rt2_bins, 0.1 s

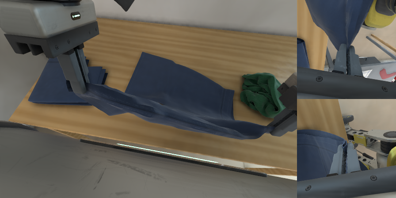R 232 -275 203, -31 0 -95, -95 -1 31, 5. L 210 153 313, -38 0 -93, -93 -1 38, 4. Base. Head 10 62. Camera 103 11 502, 46 8 -88, 17 -99 0

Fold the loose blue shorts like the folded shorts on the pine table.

0 128 128 128 128 128 128 249 128 128 128 128 128 128 244 128 128 128 128 128
